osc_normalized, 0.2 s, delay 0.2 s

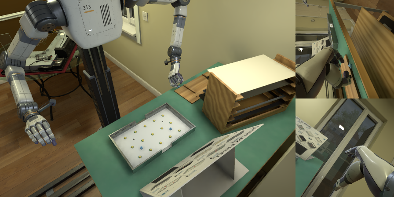R 418 -420 172, 82 7 -57, 57 5 82, 96, tips 15 -12 123, 21 106 124, 4 106 125, -13 107 122, -28 104 102. L 373 337 21, 70 12 -70, -17 99 0, 16, tips 17 -25 106, 17 -69 107, 7 -43 74, -10 -40 66, -21 -39 60. Base. Camera 993 -363 763, -60 43 -68, 62 79 -5

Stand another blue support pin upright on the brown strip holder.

[0.000, 0.000, 0.000, 0.000, 0.000, 0.000, -1.00, 0.000, 0.000, 0.000, 0.000, 0.000, 0.000, 0.000, 0.000, 0.000, 0.000, 0.000, 0.000, 0.000, 0.000, 0.000, 0.003, 0.000, -0.001, -0.119, -0.014, 0.216, 0.67, 0.000, 0.000, 0.000, 0.000, 0.000, 0.000, 0.000, 0.000, 0.000, 0.000, 0.000, 0.000, 0.000, 0.000, 0.000, 0.000, 0.000, 0.000]
